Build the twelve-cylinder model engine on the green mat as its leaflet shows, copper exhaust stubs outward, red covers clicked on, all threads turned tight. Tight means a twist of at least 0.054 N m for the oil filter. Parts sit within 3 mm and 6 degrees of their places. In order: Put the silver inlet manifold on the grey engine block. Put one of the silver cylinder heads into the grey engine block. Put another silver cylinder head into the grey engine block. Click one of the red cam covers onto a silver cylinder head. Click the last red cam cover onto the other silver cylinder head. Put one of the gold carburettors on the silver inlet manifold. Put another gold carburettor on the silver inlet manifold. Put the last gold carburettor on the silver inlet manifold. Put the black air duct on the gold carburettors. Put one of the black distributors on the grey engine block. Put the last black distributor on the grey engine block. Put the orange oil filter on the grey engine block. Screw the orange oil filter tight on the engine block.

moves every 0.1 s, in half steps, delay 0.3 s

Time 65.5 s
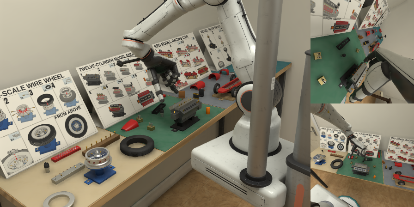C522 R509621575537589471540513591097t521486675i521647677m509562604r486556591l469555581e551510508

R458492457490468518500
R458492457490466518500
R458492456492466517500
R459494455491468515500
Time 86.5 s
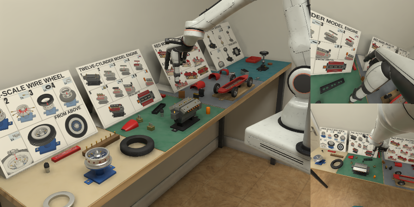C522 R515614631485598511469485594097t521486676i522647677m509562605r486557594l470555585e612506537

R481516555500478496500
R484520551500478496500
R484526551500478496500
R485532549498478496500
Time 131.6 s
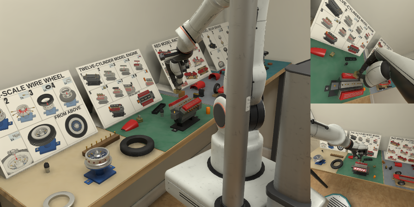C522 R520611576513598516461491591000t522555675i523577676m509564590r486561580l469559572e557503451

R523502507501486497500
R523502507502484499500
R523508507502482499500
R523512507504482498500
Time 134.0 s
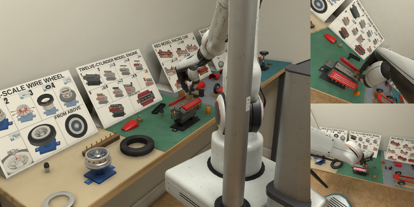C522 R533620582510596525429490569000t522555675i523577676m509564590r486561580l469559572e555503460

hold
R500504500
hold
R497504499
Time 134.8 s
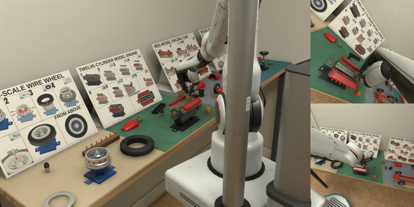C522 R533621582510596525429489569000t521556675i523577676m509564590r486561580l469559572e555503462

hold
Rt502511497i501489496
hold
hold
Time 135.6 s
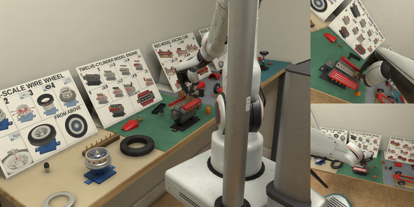C522 R533622582510596525429490569000t521555676i523577677m509564589r486561580l469559572e555503462

R498500501
R497498499
R498498496
hold
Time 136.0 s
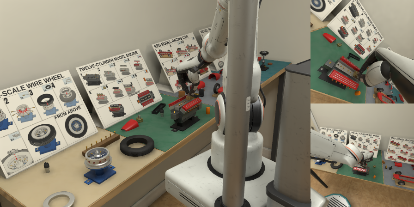C522 R533622582509596526430488570000t522555676i523577677m509564589r486561580l469559572e555503462

R501500497
R504500498
hold
R503498501
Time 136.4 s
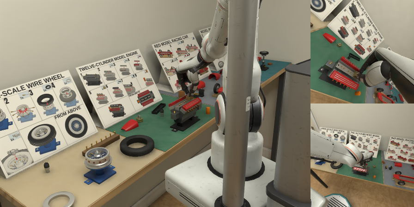C522 R533622582510596526430488570000t521555676i523577677m509564589r486561580l469559572e555503461

hold
R501498502
R499500503
R498500501
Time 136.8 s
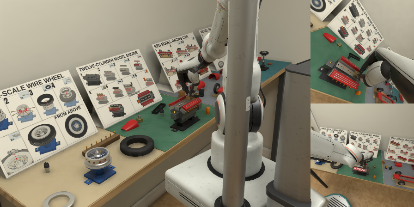C522 R533622582510596526430488570000t522555676i523577677m509564589r486561580l469559572e555503461

R499500498
R499502498
R499504498
R500506500
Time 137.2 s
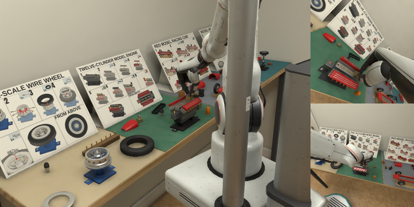C522 R533622582510596526430488570000t522555676i523577677m509564589r486561580l469559572e555503462

R500508500
hold
R500498500
hold
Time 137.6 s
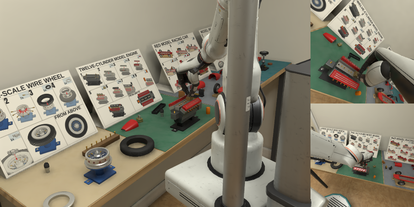C522 R533622582510596526430488570000t521555676i523577677m509564589r486561580l469559572e555503462

hold
hold
hold
hold
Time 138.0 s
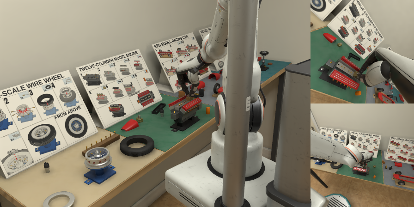C522 R533622582510596526430488570000t521555676i523577677m509564589r486561580l469559572e555503462

R502502499t502508497i501492497
Rt500502499i500498499
Rt500499500i500501500
R500500500t500499500i500501500
R500498500t500498500i500502500
R500496500t500498500i499503500
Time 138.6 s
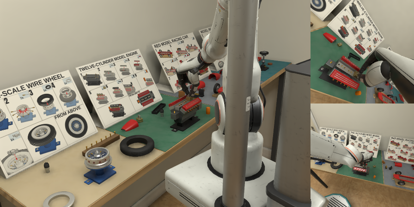C522 R533623582510596526430488570000t521554676i523577677m509564589r486561580l469559572e555503462

Rt500493500i499508500m500500503r500499502l500499502
R500492500t500487501i498514501m500499507l500498505
R501472502500498500500t500484501i498517501m500496508r500497508l501496506
R500454509500494500500i499512501m499499509r500498506l501498507
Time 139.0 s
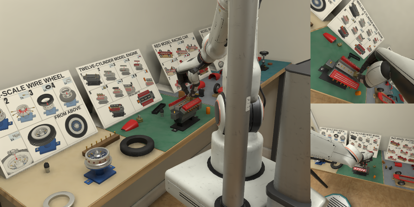C522 R533622582510596526430488570000t521552676i523579677m509564589r486561580l469559572e555503462

R499454540497482499500t500493500m499501506
R497472576497470499500i500502500m500502505r500500503l500501504
R497498598496466500500m500500503r500500503l501500503
R495520599497464499500m500500503r500500503
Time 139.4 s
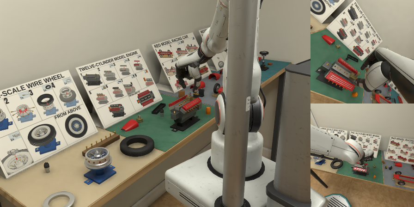C522 R533617583509596527429488569021t521537677i521597678m509561598r486558587l469556579e555503459

R496538597500464500500m500500503r500500503l501500502
R497552589500464500500r500500503l500500501
R497568574503466501500
R497576556504468500500r500499501
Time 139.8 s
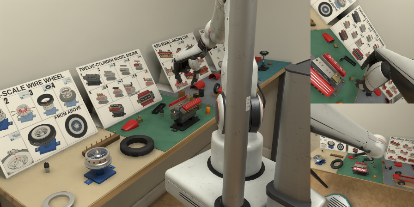C522 R531616604503597525412491546026t521534676i521600678m509562604r486558591l470556583e556506482

R500572533504476500500
R501560513503484501500
R501532502503492501500
R499508498
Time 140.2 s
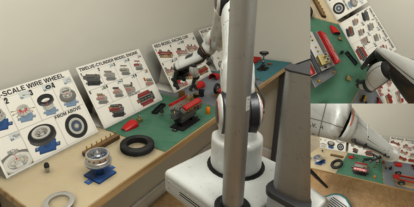C522 R531631619498597525403492523026t521534676i521600678m509562605r486557593l469556584e559519508

R498498496
hold
hold
hold
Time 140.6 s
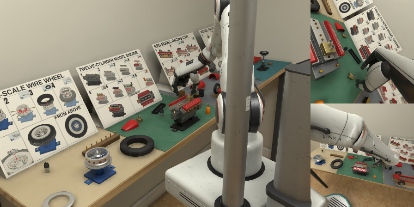C522 R531637620496596526402491517026t521534676i521600678m509562605r486557593l469556584e560524515

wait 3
R499506498500496500500t500505500i500495500
R499518498501494502500t500511500i500489500
R499528498501494502500t500511500i500488500
R499532498500496500500t500501500i500498500
R499532498t501506498i501494498m500500498r500501498l501500498
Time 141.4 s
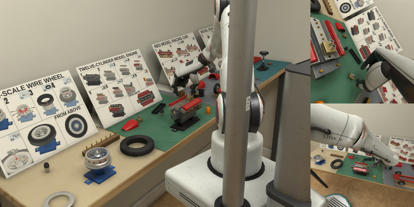C522 R530639620495596526402491516022t521536677i522597678m509562605r486557593l469556584e560524515

R499526498t500503500i500497500m499500500r500500501l501500500
R500518496t500502501
R500510496t500501501m500500501
R501504497t501504499i501495499m500500499r499500499
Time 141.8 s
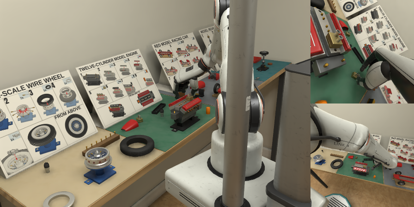C522 R530646620495596526401491513008t521545676i522587677m509562604r486557592l470556583e560527519

Rt500501500i500499500m500500501r499500500
Ri500501500m500500501
Rm500500501
Rt500502500i500498500
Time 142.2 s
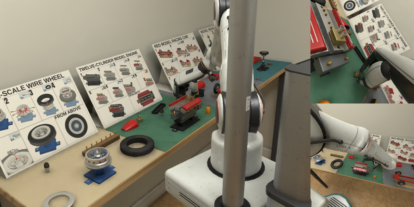C522 R530648620494596526401491514003t522548676i523584678m509562605r486557594l470556584e560528520

Rt500506500i500496500
Ri500496500
Rt500505500i501496500
Rt500505500i501496500
Rt500505500i501496500
R499498498t500502500i500495500
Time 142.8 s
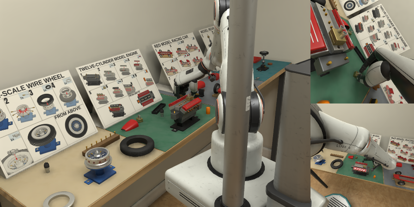C522 R530648620495596526401491514000t522552677i523582678m509562606r486557594l470556584e560528520

Rt500505498i500495498m500500499r500501499
Rt501510496i501490496m500500495r500500496l500500497
Rt501516494i502487494l501500496
Rm500500495r500500496l501501496
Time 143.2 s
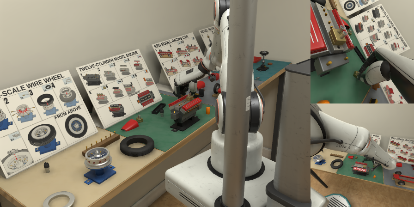C522 R530648620495596526401491514000t522555677i523579679m509562606r486557594l470556584e560528520

Ri502486495m500500496r500500496l501501496
Rm500500496r500501496
Rm500500496r500501496l500501497
Rm500500496r500501496l500501497
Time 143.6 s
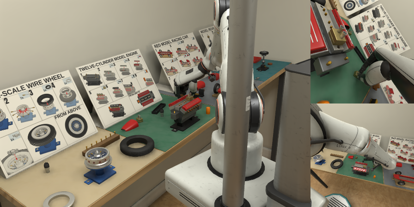C522 R530648620495596526401491514000t521556676i523578678m509562601r486557590l470556581e560529520

R501494497m500500496r500501496l500501497
R500474496500502500500m500500496r500501496l500501497
R499448494500506500500m500500496l500501497
R497424484500514500500m500501496r500502498
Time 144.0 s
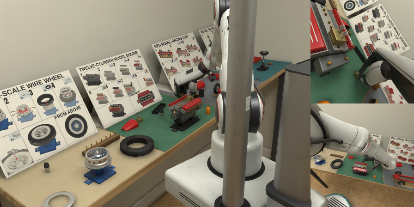C522 R530648620495596526401491514000t521556676i523578678m509562595r486557585l469558576e560529520

R497412470497522499500
R495410456497524499500
R496418444498524501500r499502499
R497426435500524500500
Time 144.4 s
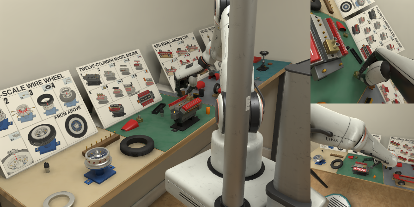C522 R530639619496596526402491519000t521556676i523578678m509563591r486559581l469559573e559523514

R495432427499524498500
R494440419497524499500
R494450415497524499500
R496464409499524498500
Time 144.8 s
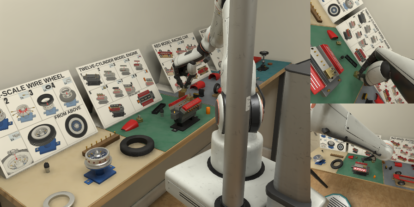C522 R530621608501597526408491537000t521556676i523578678m509564589r486561580l469559572e557510493

R494478406499524498500
R493506413499524498500
R494534430497522499500
R496548458497516499500
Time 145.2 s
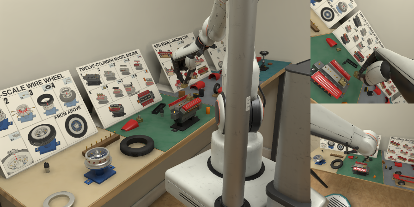C522 R529610590506597526416491554000t521556676i523578678m509564589r486561580l469559572e555503467

R499544483499510498500
R500528496
hold
hold
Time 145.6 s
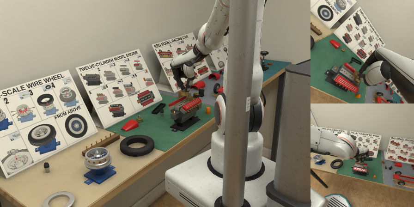C522 R528615575510596524426491567000t521556676i523578678m509564589r486561580l469559572e555503452

hold
hold
hold
R501500502
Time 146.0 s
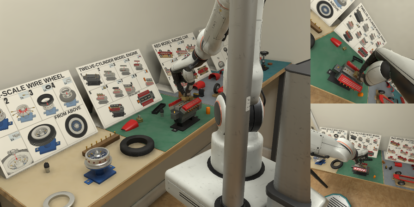C522 R528619574511596524428492568000t521556676i523578678m509564589r486561580l469559572e555503453

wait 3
R500502500
R500506500501500502500
R502510499
R502510499
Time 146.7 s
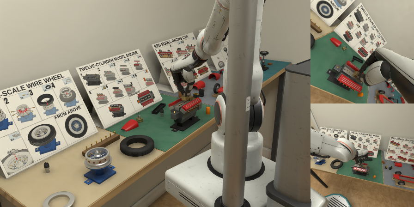C522 R528619574511596524428492568000t521556676i523578678m509564589r486561580l469559572e555503453

R499508498
R500504500
hold
R500502500
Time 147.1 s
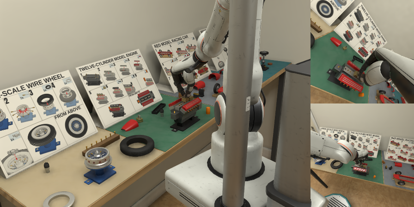C522 R528621574511596524428491568000t521556676i523578678m509564589r486561580l469559572e555503455

R497502499
Rt502513496
R501502497
hold
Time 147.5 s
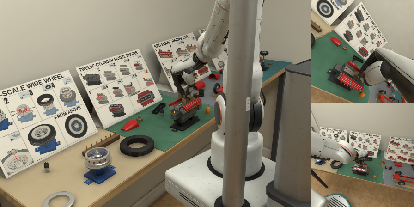C522 R528621574511596524428491568000t521556676i523578678m509564589r486561580l469559572e555503455

R504498498
R503500501
R500502500
R498506501
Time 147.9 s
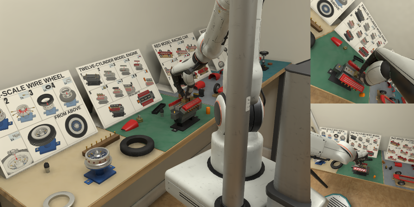C522 R528622574511596524428491568000t521556676i523577678m509564589r486561580l469559572e555503455

R500508500
R500508500
hold
R502498499
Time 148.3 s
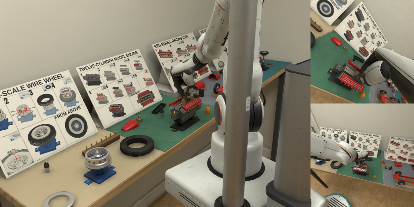C522 R528622574511597524428491568000t521556676i523577678m509564589r486561580l469559572e555503456

hold
R500500500
hold
hold
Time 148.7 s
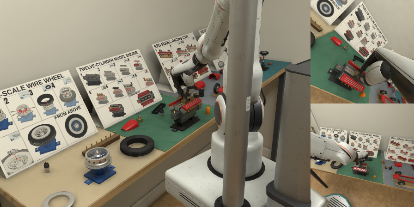C522 R528622574511596524428491568000t521556676i523577678m509564589r486561580l469559572e555502456

hold
Rt501508498i501492498
R500502500t500501500i500499500
Rt500499500i500501500
R502500499t500499500i500502500
R502498499t500498499i500502499
Rt500497500i499502500
R500496500t501491500i499509500m500500503r500499502l500499502
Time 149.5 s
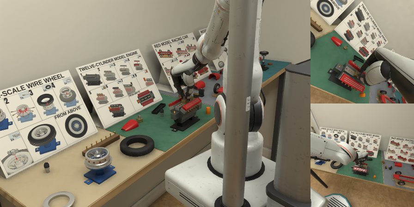C522 R528623574511596524428491568000t521555677i523578678m509564589r486561580l469559572e555502456

R500492500t500486500i498514500m500498510r500499505l500499505
R498474501500496500500t500483500i499517500m500500508r501495507l500498504
R494454501498492501500m500500503r500498509l501498507
R480448505493482499500m500498505r500500505l501499505
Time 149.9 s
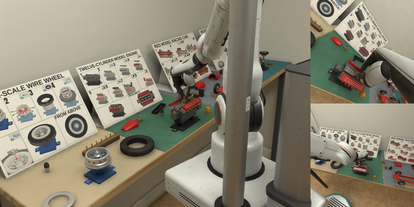C522 R528622574511596524428491568001t521550676i523582678m509564590r486561580l469559573e555503456

R461452511489472496500m500498506r500501505
R445468514488466497500r500500503l501500502
R435482517488466499500m500501503l501500502
R431494518488466499500m499501502r500499502
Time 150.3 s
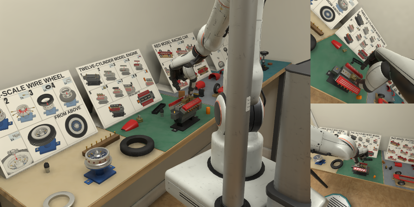C522 R525614575509597523423492563025t521534676i522599678m509562598r486558590l469556581e555503453

R429502517489464501500l500499502
R429510517488464503500m500501501
R431514516490464502500
R433520517490464502500
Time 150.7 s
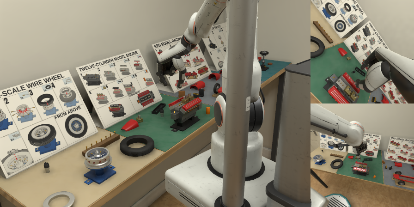C522 R512609578507598517409499542026t521533676i522599678m509561604r486557593l470557583e554503465

R432524516491466504500
R435530517492466506500
R439534515492464506500
R445540514492466506500
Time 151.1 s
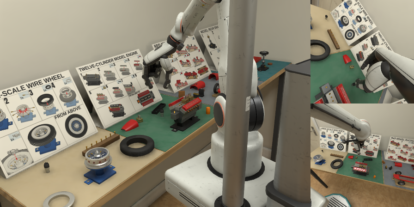C522 R497612582504599510401502515026t521533676i522600678m509562605r486557594l469555584e549506483

R449548513492466506500
R458556510494466505500
R467562509494466507500
R480560505494472507500
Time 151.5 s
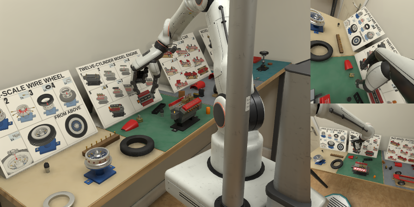C522 R483620585499600504401499488026t521533676i522600678m509562605r486557594l469555584e542515500

R492554502495480504500
R498532501499490503500
R502510499
hold
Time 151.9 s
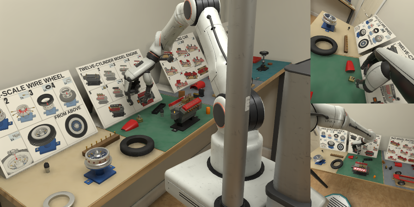C522 R475633587495600498407495464026t521533676i522600678m509562605r486557594l469555584e536527515

R501498497500500500500
hold
hold
R502500499t500503500i499498500
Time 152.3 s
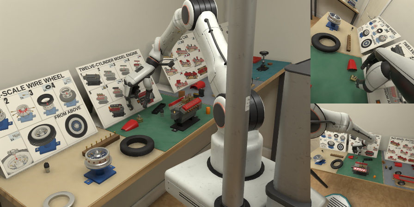C522 R474637587494600497409494460026t521533676i522600678m509562605r486557594l469555584e535530518

R502504499500498500500t500508500i499492500
R502508499500496500500t500512500i500488500
R502510499500496500500t500503500i500495500
R501510497t501504499i501495499m500500499r500501499l501500499
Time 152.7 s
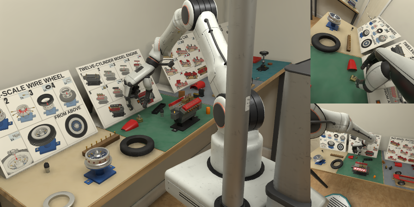C522 R474637587494600497409494459025t521534676i521599678m509562605r486557594l469555584e535530519

R501510497500498500500t501500500i500497500m500500501r500501500l501500500
R501512497500496500500t500503500i500496500
R502514499
R502514499t499500500
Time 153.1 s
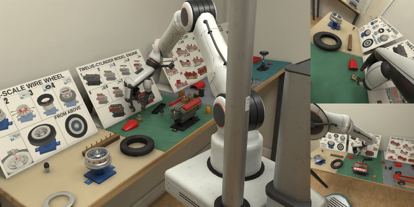C522 R474640587494600497410494457013t521542676i522590678m509562605r486557594l470555584e535532520

R502514499t500505498i501493498m500500498r500500498l500500499
R501518497t500501500i500500501m499500500r500499500l500500501
R501522497t500502500i500498500m499500500l500500501
R502520499t501506499i501494498m500500497r499500497l500500498
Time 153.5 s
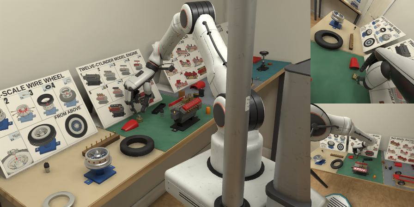C522 R475643587495600496411494456008t521545676i522586678m509562606r486558594l470556584e534533521

R502512499t500498501i500501500m500500501r499500500l501500500
R501504497t500498501i499505501m500500501r500500501l500500501
Rl500500501
hold
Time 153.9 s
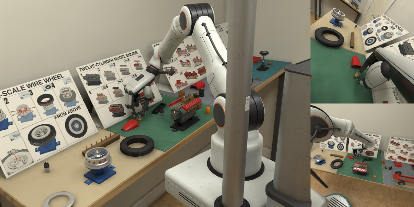C522 R475647587495600496411494456005t521547676i522584678m509562605r486557594l470555585e534535523

Ri500501500
Rt500503500i500498500
Rt500505500i501496500
Rt500505500i501496500
Rt500505500i501495500
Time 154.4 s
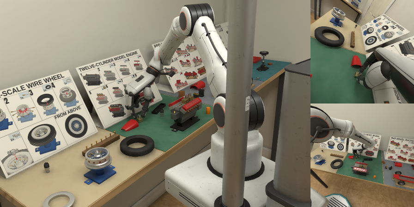C522 R475648587495600496411494456006t521546677i522585678m509562606r486557594l469556584e533535523

Rt500504500i500496500
Rt500504500i500496500
Rt500505500i500495500
Rt500502499i500498499
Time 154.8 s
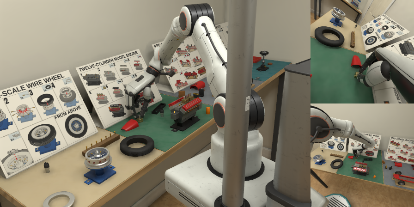C522 R475648587495600497411494456000t522552677i523580678m509562606r486557594l469556584e533535523

Rt500506498i501494498m500500497r500501498l501500498
Rt501509496i502490496m500499495r500500496l501501496
Rt501511496r500500496
Ri502489496m500500495r500500496l501501496
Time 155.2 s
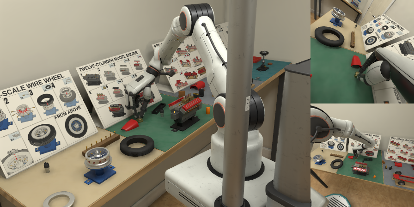C522 R475648587495600497411494456000t522554677i523578678m509562605r486557594l470556584e534535523

Rt501511497m500500495r500500496l501501497
Ri502489496r500500496l501501497
Rt501512496m500500496r500501496l500501497
Rm500500496r500501496l500500497
